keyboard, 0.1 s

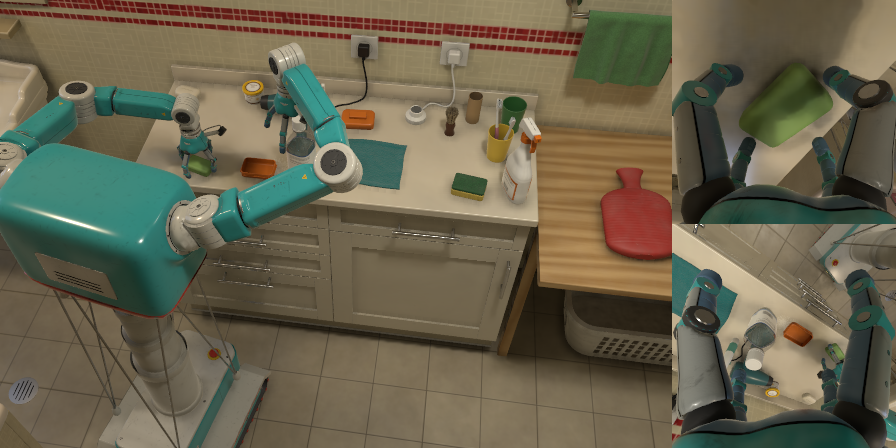R -137 1191 1289, 0 100 0, -94 0 34, 126, tips 0 -73 123, 72 0 123, 0 72 123, -72 0 123. L -452 1483 1466, 0 100 0, 89 0 -46, 93, tips 0 52 123, 54 0 123, 0 -54 123, -54 0 123. Base. Camera 2379, -2 77 64, 100 3 0

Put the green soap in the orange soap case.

L> x21 index -2 0 0 middle 0 2 0 ring 2 0 0
